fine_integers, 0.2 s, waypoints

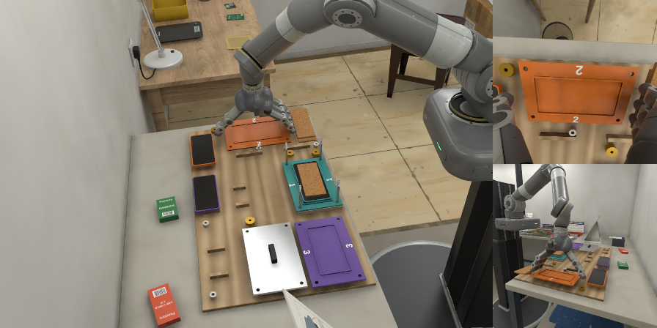R 617 -236 36, 3 -17 -99, -99 -15 0, 152, tips 0 -115 160, 30 113 163, 0 114 163, -30 114 163. Base. Camera 560 1025 966, 6 -76 -65, -100 -2 -7
61717,-23587,3638,22908,-19800,1970,15230,0,-11543,15978,3034,11334,16269,0,11352,16261,-3034,11371,16252,0,0,0

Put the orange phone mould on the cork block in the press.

61799,-23707,3226,22918,-19792,1986,15230,0,-11520,16020,3034,11292,16288,0,11308,16280,-3034,11338,16269,-11,0,0
